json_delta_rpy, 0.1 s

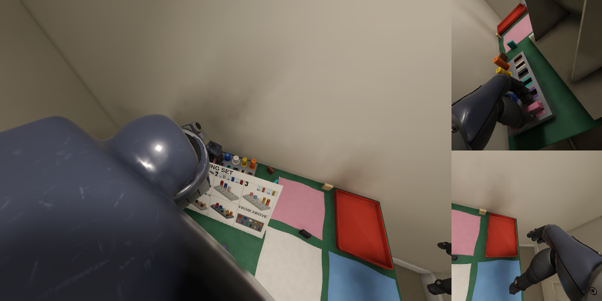R 461 -239 377, 0 0 -100, 100 0 0, 96, tips 15 -12 123, 21 106 124, 4 106 125, -13 107 122, -28 104 102. L 336 492 64, -1 0 -100, -54 84 1, 20, tips 15 -29 125, 24 -64 125, 7 -64 125, -10 -40 66, -21 -39 59. Base. Head 52 52. Camera 80 60 804, 38 48 -79, 79 -62 0

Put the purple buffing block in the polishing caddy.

{"left": {"position": {"x": 0.4, "y": -0.7, "z": 11.7}, "rotation": {"roll": 0.0, "pitch": 0.0, "yaw": 0.5}, "grip": 0.22, "index": {"index_x": 0.0, "index_y": -0.9, "index_z": 0.0}}}
